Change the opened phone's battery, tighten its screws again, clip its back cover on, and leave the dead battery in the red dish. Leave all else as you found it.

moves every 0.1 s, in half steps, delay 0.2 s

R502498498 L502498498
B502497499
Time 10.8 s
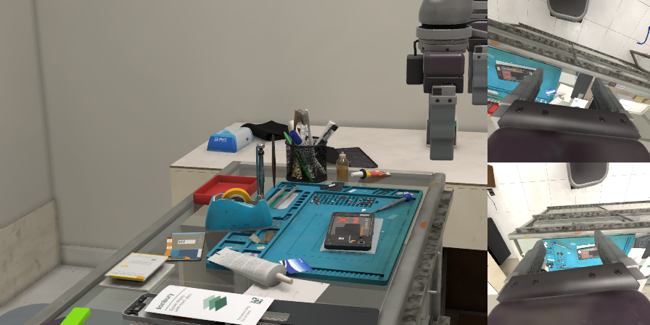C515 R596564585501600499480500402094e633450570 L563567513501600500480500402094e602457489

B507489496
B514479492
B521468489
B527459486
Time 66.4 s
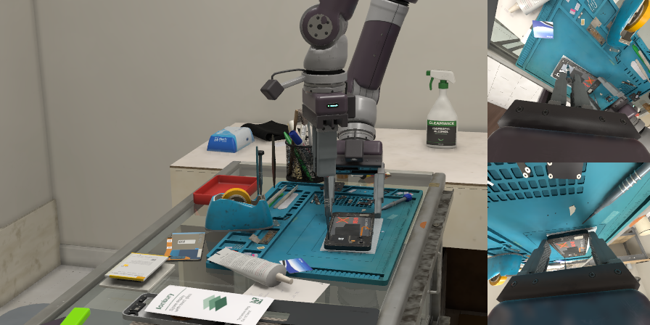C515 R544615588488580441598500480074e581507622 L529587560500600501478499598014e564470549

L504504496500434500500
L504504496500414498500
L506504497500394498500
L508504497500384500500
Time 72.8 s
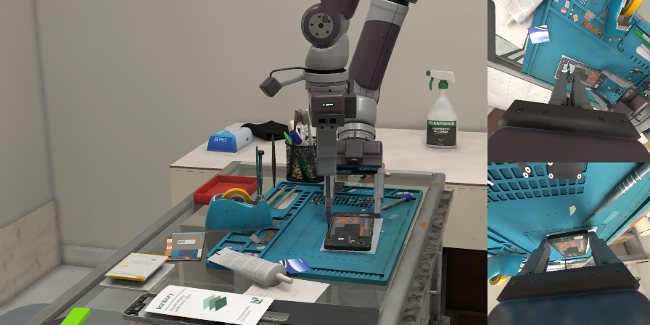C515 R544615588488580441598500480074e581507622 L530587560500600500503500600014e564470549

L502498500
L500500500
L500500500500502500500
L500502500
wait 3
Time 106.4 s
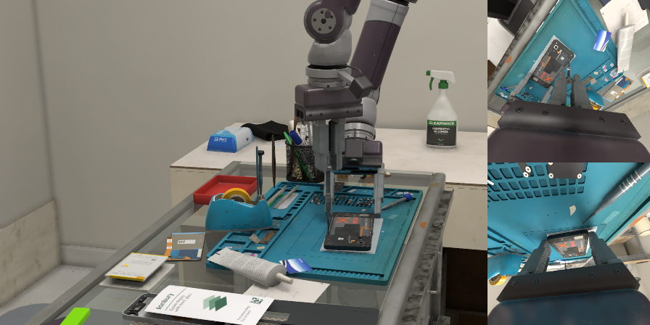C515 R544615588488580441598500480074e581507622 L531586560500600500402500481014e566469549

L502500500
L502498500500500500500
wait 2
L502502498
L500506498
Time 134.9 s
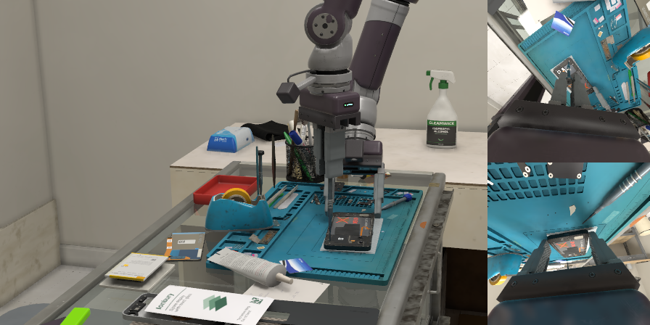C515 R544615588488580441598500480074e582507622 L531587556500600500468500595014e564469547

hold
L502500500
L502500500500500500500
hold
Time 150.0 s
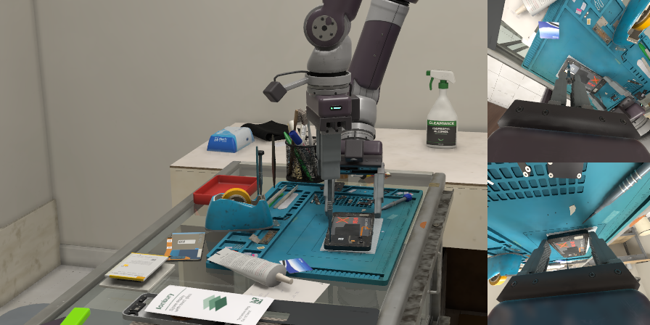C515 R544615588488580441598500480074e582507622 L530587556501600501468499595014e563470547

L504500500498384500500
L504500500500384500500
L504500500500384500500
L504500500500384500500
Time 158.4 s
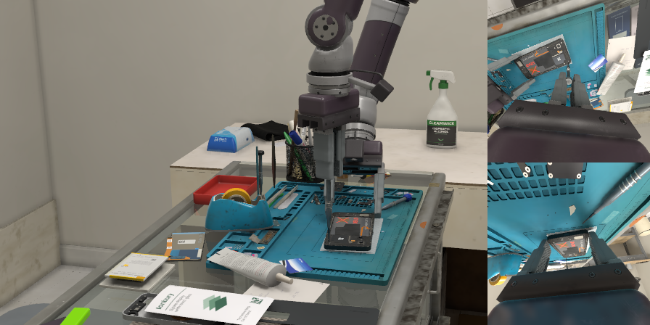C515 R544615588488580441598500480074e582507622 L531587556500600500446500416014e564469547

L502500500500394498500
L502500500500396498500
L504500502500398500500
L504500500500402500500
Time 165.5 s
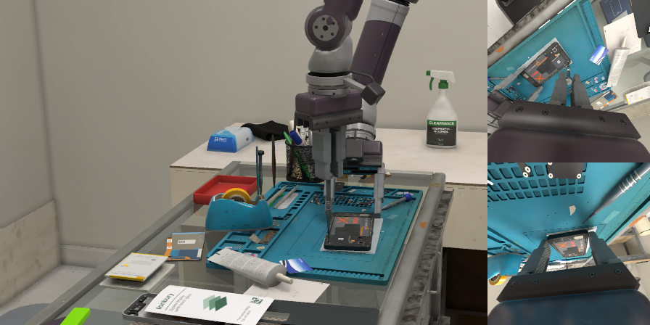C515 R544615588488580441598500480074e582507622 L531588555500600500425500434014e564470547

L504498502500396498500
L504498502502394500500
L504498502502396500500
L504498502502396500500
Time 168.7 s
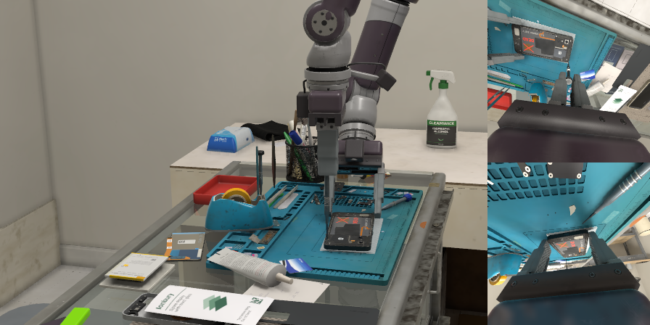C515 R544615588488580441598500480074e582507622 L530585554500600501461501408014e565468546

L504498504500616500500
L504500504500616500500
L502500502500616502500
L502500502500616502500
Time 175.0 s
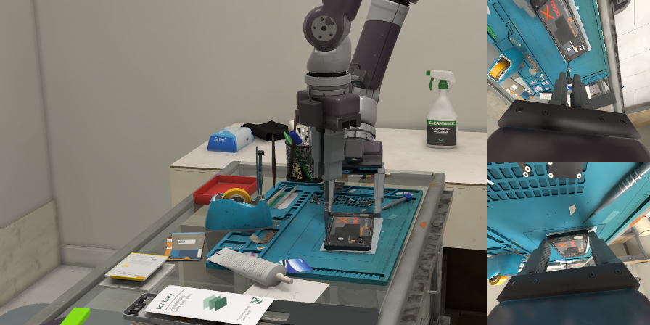C515 R544615588488580441598500480074e582507622 L530587555500600500560500420014e564469546

hold
L502496500
L504492500500506500500
L504490500500546500500
L506490499500588500500
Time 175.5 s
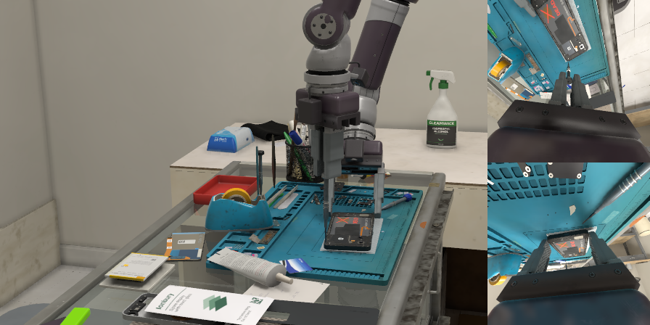C515 R544615588488580441598500480074e582507622 L530586555500600500559500419014e564469546

L506492499500612500500
L504494498500616500500
L504496500500614500500
L504498500500614500500
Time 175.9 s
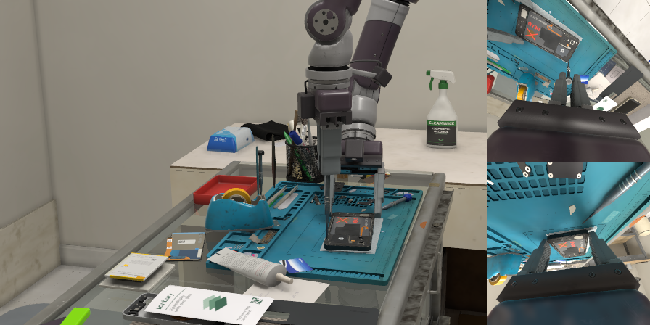C515 R544615588488580441598500480074e582507622 L531585554500600500491500400014e565468546

L504498500500616500500
L504498500500616502500
L502498502500616502500
L502500502498616502500
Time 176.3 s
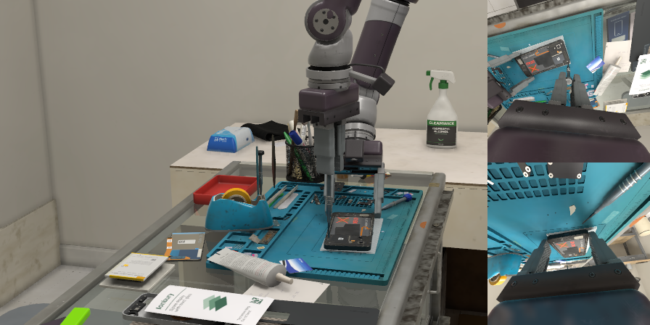C515 R544615588488580441598500480074e582507622 L531585554501600501420501440014e565468545

L500500502498616500500
L500500502500616500500
L500500502500614500500
L500500502500616502500
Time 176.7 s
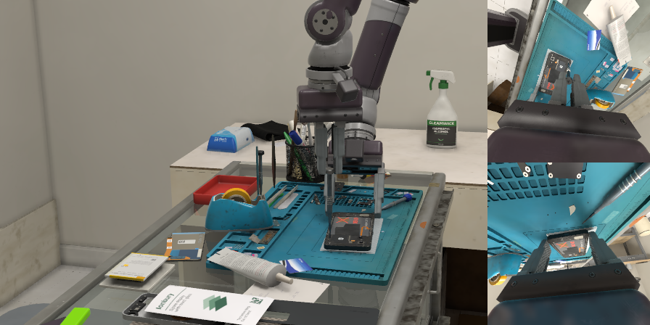C515 R544615588488580441598500480074e582507622 L530585555501600500402501520014e565468546

L500498504500616502500
L500498504500618500500
L500498504500616500500
L502498504500608500500
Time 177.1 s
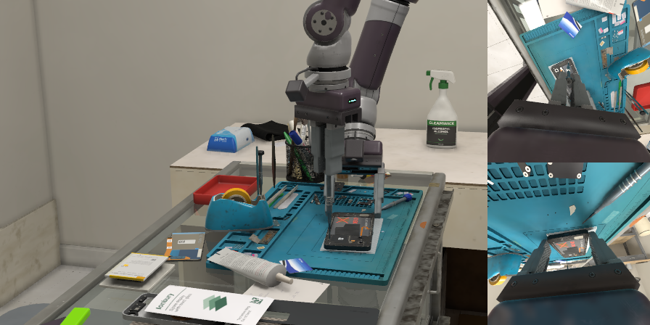C515 R544615588488580441598500480074e582507622 L530585555500600500449500586014e565468546

L502500502500570500500
L502502500502528500500
hold
L504500500500500500500
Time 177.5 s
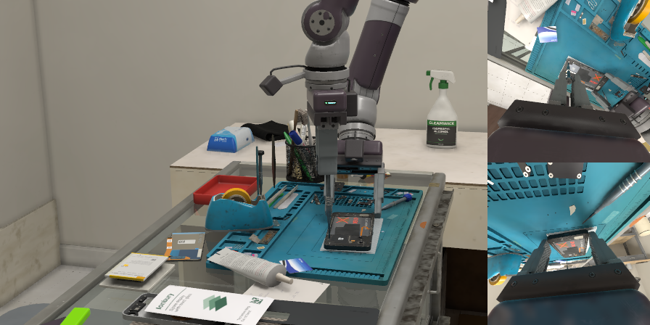C515 R544615588488580441598500480074e582507622 L530586556500600500499500600014e564469546

hold
hold
hold
L502502502
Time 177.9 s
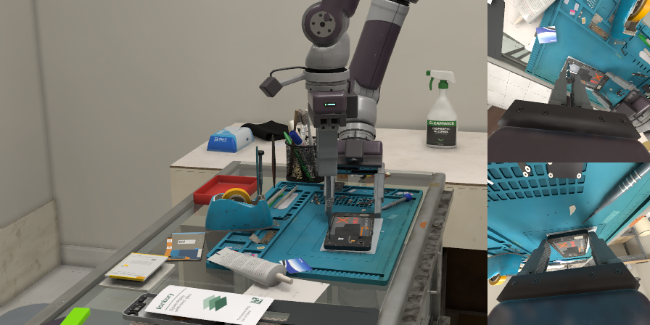C515 R544615588488580441598500480074e582507622 L530586556500600500499500600014e564469547

L502508502
L504508502
L502504500
hold
hold
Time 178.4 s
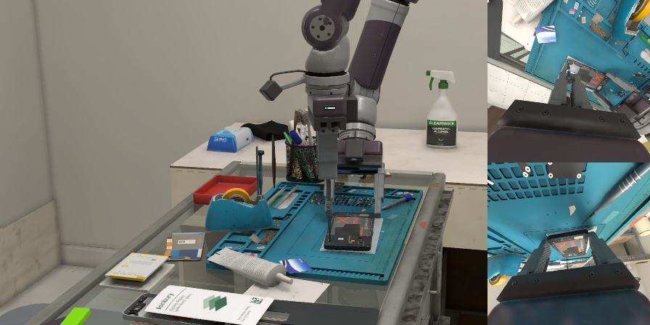C515 R544615588488580441598500480074e582507622 L530587556500600500499500600014e563470547

hold
L502502500500494500500
L502502498500454500500
L504500498500412500500
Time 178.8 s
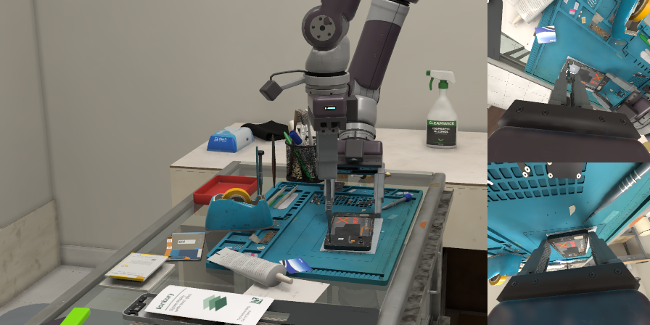C515 R544615588488580441598500480074e582507622 L530587556501600500498500600014e563470547

L504500496500390500500
L504500496500386500500
L504500496500384500500
L506500499500384500500
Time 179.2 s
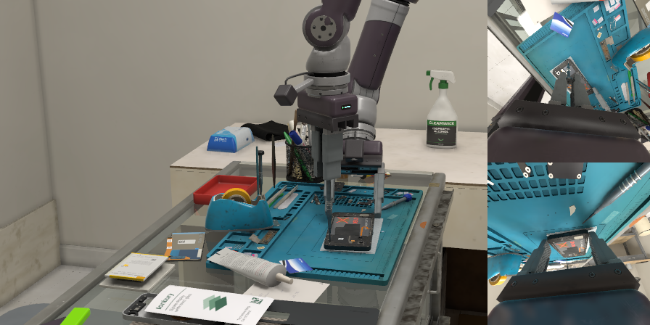C515 R544615588488580441598500480074e582507622 L530587555500600501433500575014e563470546

L506500499500384500500
L506500501500384500500
L506500501500384498500
L506500501500386498500
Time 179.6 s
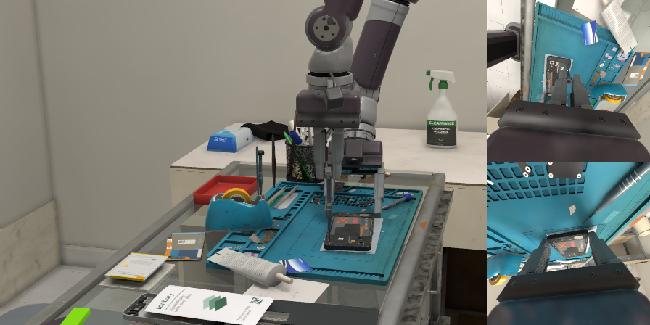C515 R544615588488580441598500480074e582507622 L531587555500600500400500500014e564469546

L506500501500386500500
L506500503500386500500
L506500503500386500500
L506500503500386498500
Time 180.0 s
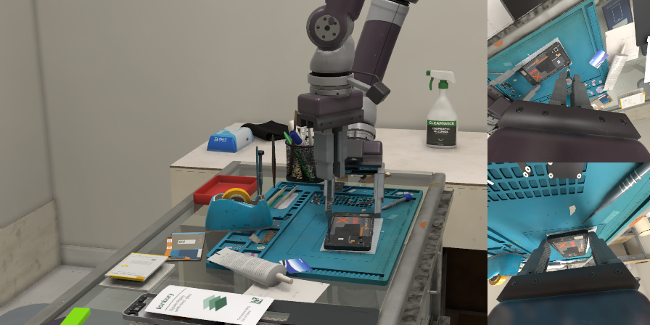C515 R544615588488580441598500480074e582507622 L531587555500600500433500426014e564469547

L504500504502386500500
L504500504502386500500
L502500504500386500500
L502500504500392500500
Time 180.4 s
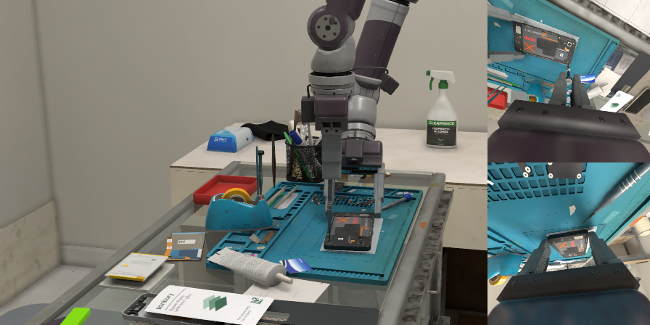C515 R544615588488580441598500480074e582507622 L532587556500600500508500400014e564469547

L502500502500432500500
L502500500502474500500
hold
hold
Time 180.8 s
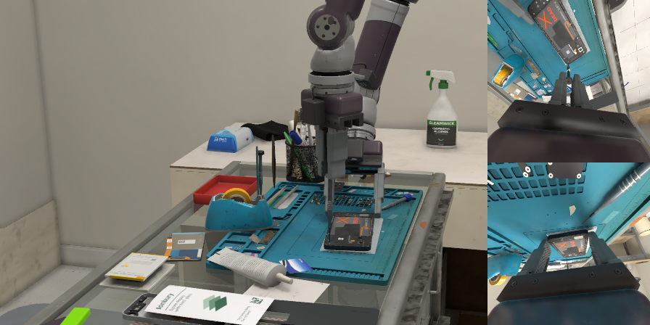C515 R544615588488580441598500480074e582507622 L532587556500600500557500418014e564469547

hold
L502498502
L504498500
hold
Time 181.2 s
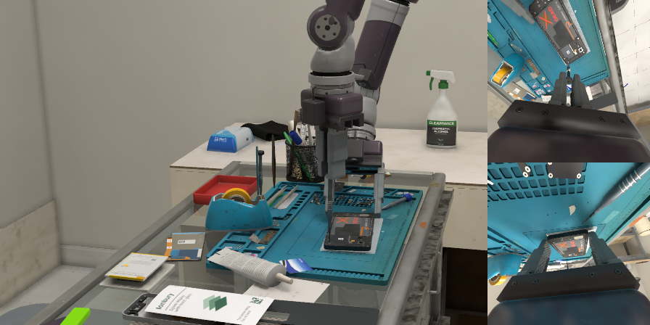C515 R544615588488580441598500480074e582507622 L532587556500600500557500418014e564469547

L508498499500500500500
L510498499
L510496499
L508494499
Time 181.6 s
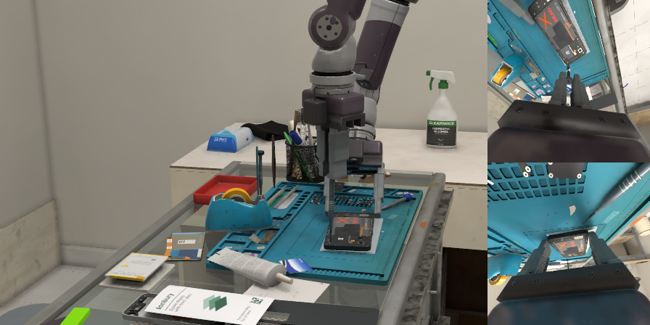C515 R544615588488580441598500480074e582507622 L533587556500600500557500418014e565469547

L506494501
L504494500
L504496500
hold
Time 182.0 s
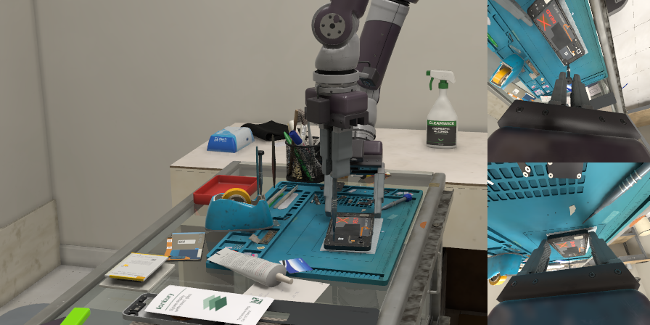C515 R544615588488580441598500480074e582507622 L533587556500600500556500417014e565468547

hold
hold
L502494498500546500500
L502492496500592500500
L502494496500614500500
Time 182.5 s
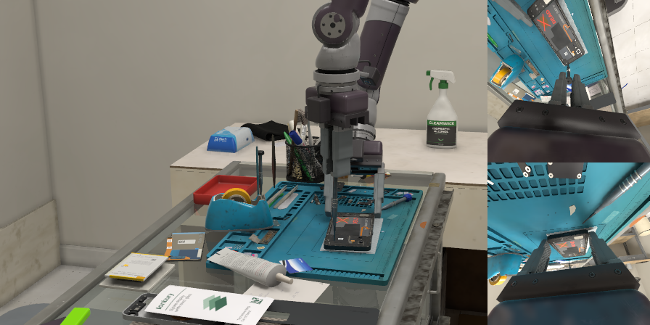C515 R544615588488580441598500480074e582507622 L534586556500600500547500412014e566468547

L500496496500614502500
L498496498500614502500
L496496498498614500500
L496498500498616500500
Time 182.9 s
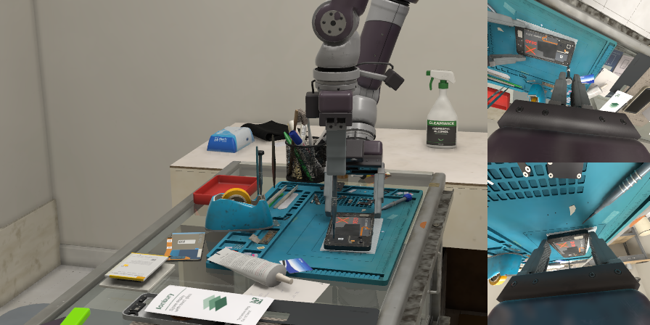C515 R544615588488580441598500480074e582507622 L533586555500600501467501405014e566467546

L496498500500614500500
L496500500500612502500
L496500500500614502500
L496500500500614500500
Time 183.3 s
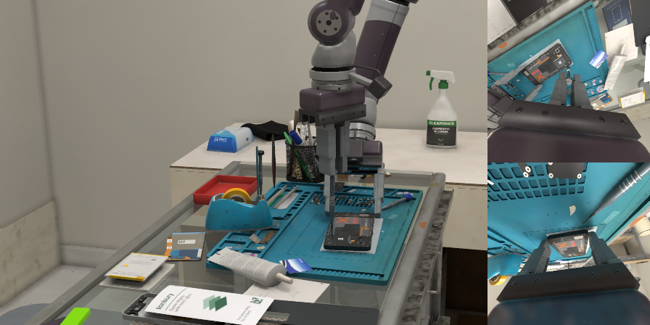C515 R544615588488580441598500480074e582507622 L532586555500600500408500461014e565468546

L496500502500614500500
L496500504500616502500
L498498504500614502500
L500498504500614502500
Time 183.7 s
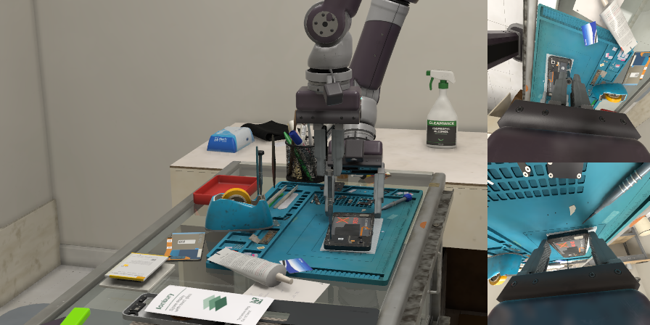C515 R544615588488580441598500480074e582507622 L530586555500600500409500542014e564469546

L500498504500614500500
L500498504500614500500
L502498504500608500500
L502500502500570502500
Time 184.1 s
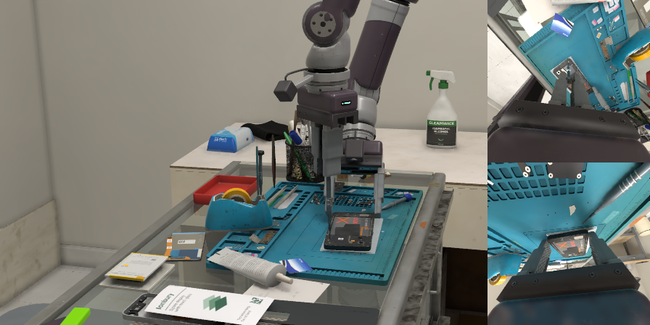C515 R544615588488580441598500480074e582507622 L530586555500600500469500595014e564469546

hold
L502500500500504500500
L504500500
hold
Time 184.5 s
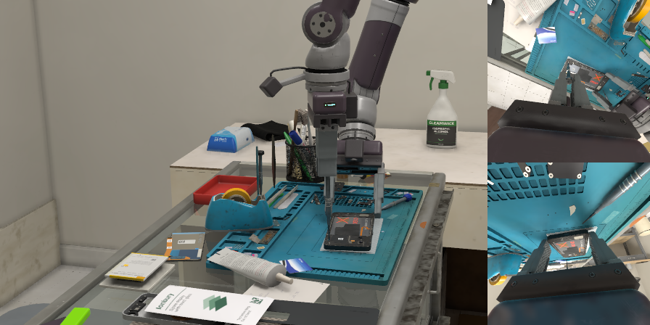C515 R544615588488580441598500480074e582507622 L530586556500600500499500600014e564469547

hold
hold
L502502502
L502506502
L502506502
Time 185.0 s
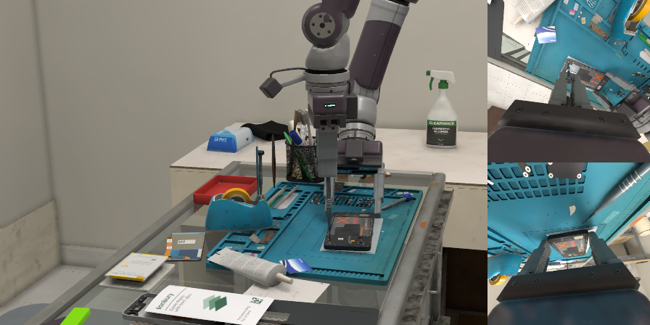C515 R544615588488580441598500480074e582507622 L530587556500600500499500600014e564469547

L502504500
hold
hold
hold
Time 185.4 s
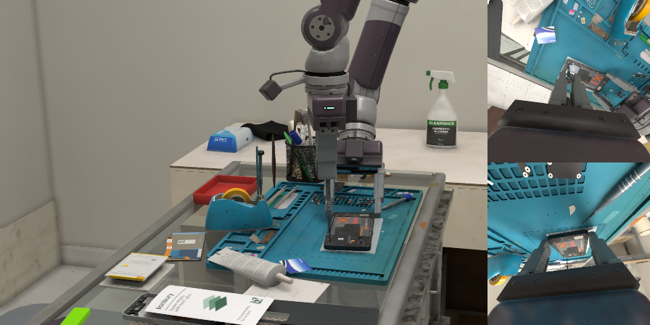C515 R544615588488580441598500480074e582507622 L530588556500600500499500600014e563470547

L504502500500494500500
L504502498500454500500
L504502496500412500500
L504502496500390500500
L504502496500384500500
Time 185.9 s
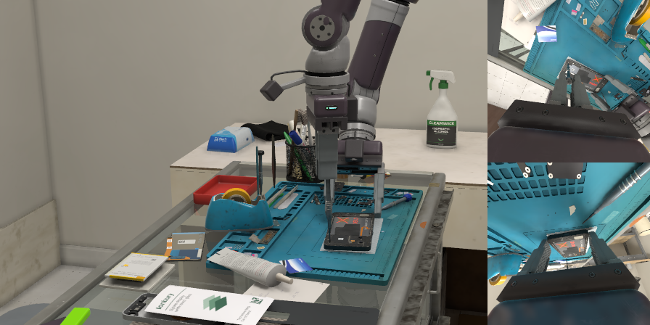C515 R544615588488580441598500480074e581507622 L530588556500600500478500598014e563470547

L506502497500384500500
L506502497502384500500
L506502499500384500500
L508502499500384498500
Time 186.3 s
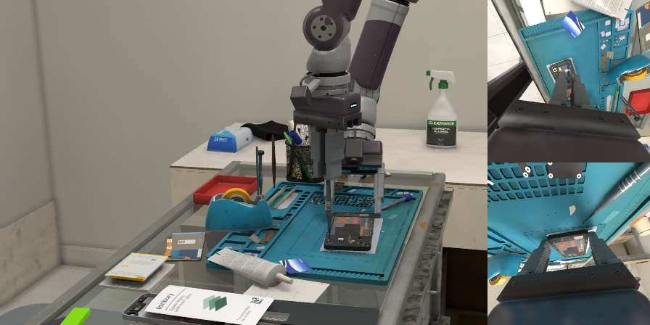C515 R544615588488580441598500480074e581507622 L530587555500600500414500551014e564470546

L508502501500384498500
L508502501500382500500
L508502501500384500500
L508502503502386500500
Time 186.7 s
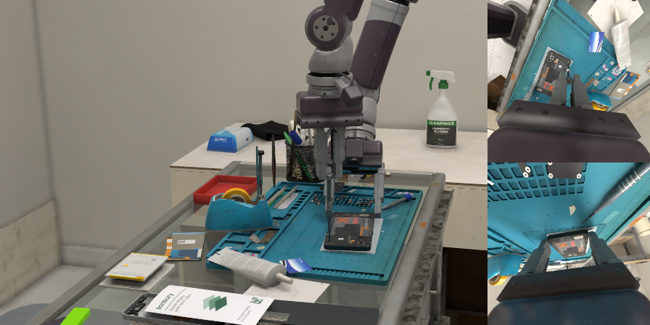C515 R544615588488580441598500480074e582507622 L531587555500600500404500470014e564469547

L506502503502384498500
L506502505500382498500
L506502505500384500500
L506500505500388500500
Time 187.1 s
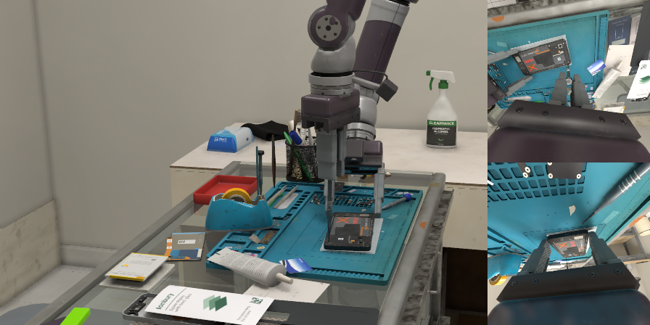C515 R544615588488580441598500480074e582507622 L532588555500600500458500409014e564470547

L504498504502386500500
L502498504502394500500
L502500502500432500500
hold
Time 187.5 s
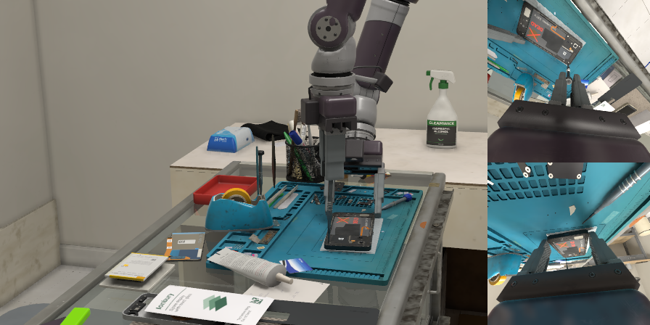C515 R544615588488580441598500480074e582507622 L532588556500600500538500408014e564469547

hold
hold
L502498500
hold
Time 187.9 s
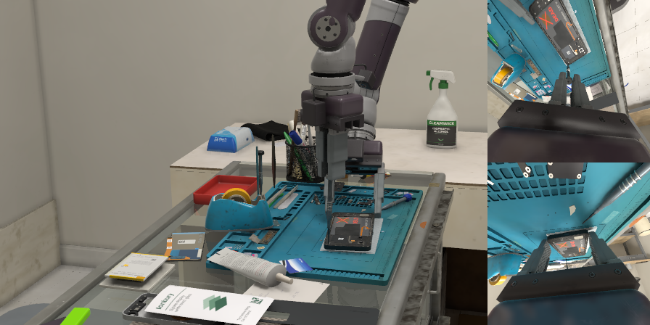C515 R544615588488580441598500480074e582507622 L532588557500600500556500417014e564469547

L504498500
L506498499
L508498499
L510498499500498498500
L510496499
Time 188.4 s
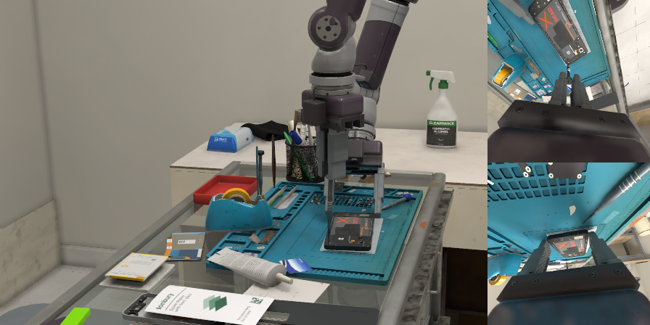C515 R544615588488580441598500480074e582507622 L532588556500600500556500417014e565469547

L508494499
L506494499
L506494501
hold
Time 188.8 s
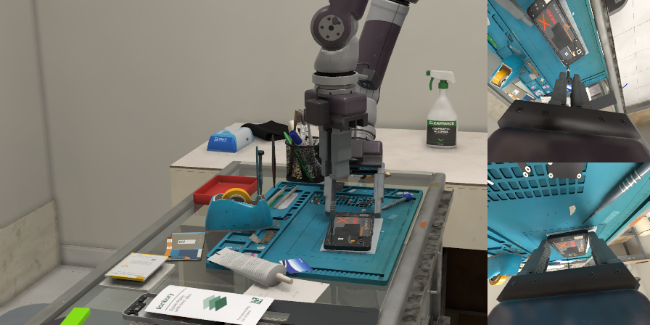C515 R544615588488580441598500480074e582507622 L533587556500600500556500417014e565469547

hold
L502498500
hold
L502498500500508500500
L502494496500546500500
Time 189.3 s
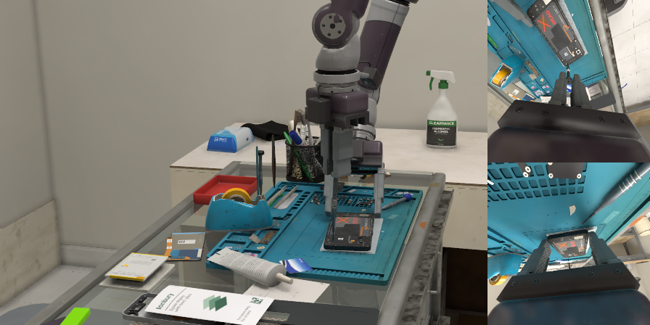C515 R544615588488580441598500480074e582507622 L534587556501600500556500417014e565468547

L503490494500588502500
L503492494500610502500
L501496494500612500500
L499496494498614500500
